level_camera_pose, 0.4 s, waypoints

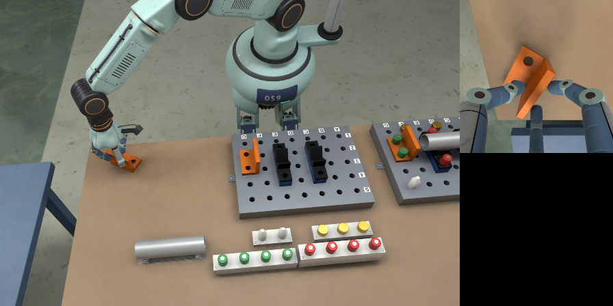R -369 897 646, -1 100 0, -43 -1 -90, 36, tips 0 -26 146, 23 13 147, -22 13 147. Base. Camera 961, -2 81 59, 100 3 0
R408724412499600500457499410036t500500500i500500500m500500500 B500500500

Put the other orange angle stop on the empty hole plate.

R408726412499600499457499410036i500499499
